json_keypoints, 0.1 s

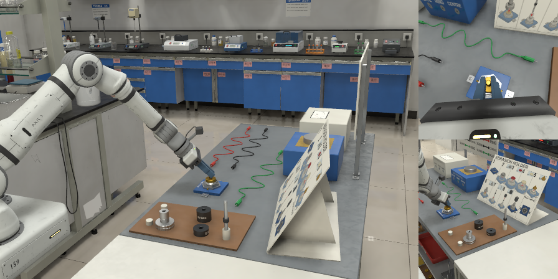R 475 586 63, 61 29 -74, 44 -90 0, 11. Base. Camera 1007 -760 677, -35 88 -32, 93 36 -4
{"arm": {"points": [402.0, 551.1, 151.7, 468.2, 600.0, 63.0, 481.6, 572.2, 63.1]}, "base": [0.0, 0.0, 0.000]}

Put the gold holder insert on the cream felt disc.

{"arm": {"points": [402.0, 551.1, 141.4, 469.3, 597.9, 52.7, 480.7, 574.5, 52.8]}, "base": [0.1, 0.0, 0.000]}
